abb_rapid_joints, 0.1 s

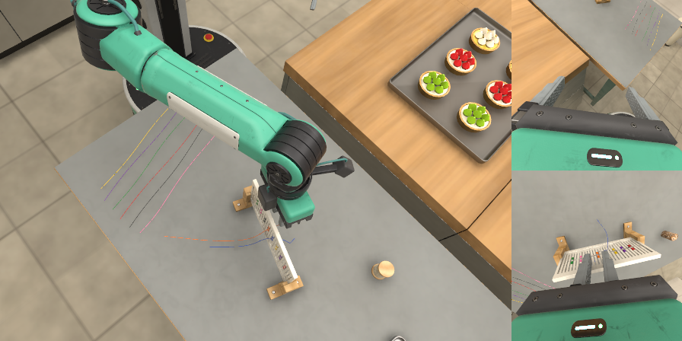R joints 106 29 -108 40 -79 88 -57, 814 -402 152, 13 -7 -99, 91 -40 14, 20. L joints 58 36 -48 139 -117 80 31, 451 27 135, 39 -65 -65, -84 -55 4, 110. Torso joints 526. Camera 883 -610 828, -22 32 -92, 72 70 7
T_ROB_R: MoveAbsJ [105.9,29.3,-107.8,40.4,-78.8,87.5,-56.9], vmax, fine, tool0;
T_ROB_R: g_MoveTo 19.7;
T_ROB_L: MoveAbsJ [58.3,36.1,-48.2,138.7,-117.3,79.8,31.2], vmax, fine, tool0;
T_ROB_L: g_MoveTo 110.0;
Set_torso [526.3];

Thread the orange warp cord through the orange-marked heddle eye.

T_ROB_R: MoveAbsJ [105.1,29.4,-107.7,40.3,-78.9,86.8,-57.0], vmax, fine, tool0;
T_ROB_L: MoveAbsJ [58.3,36.1,-48.2,138.6,-117.3,79.8,31.2], vmax, fine, tool0;
